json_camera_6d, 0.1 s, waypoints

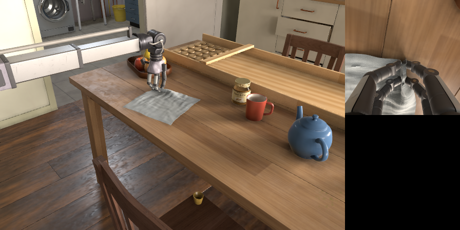R -75 -131 1467, 0 85 52, 53 -44 73, 0, tips 19 -6 145, 18 7 147, -18 6 147, -18 -7 146. Camera 1423, 0 -86 -52
{"arm": {"position": [-0.075, -0.131, 1.467], "rotation": [-0.851, -0.276, 0.447, 0.525, -0.443, 0.726], "gripper": 0.000, "thumb": [0.019, -0.006, 0.145], "index": [0.018, 0.007, 0.147], "middle": [-0.018, 0.006, 0.147], "ring": [-0.018, -0.007, 0.146]}}

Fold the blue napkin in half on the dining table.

{"arm": {"position": [-0.074, -0.136, 1.464], "rotation": [-0.844, -0.276, 0.460, 0.536, -0.439, 0.721], "gripper": 0.000, "thumb": [0.019, 0.026, 0.123], "index": [0.018, -0.040, 0.106], "middle": [-0.018, -0.040, 0.106], "ring": [-0.018, 0.039, 0.108]}}
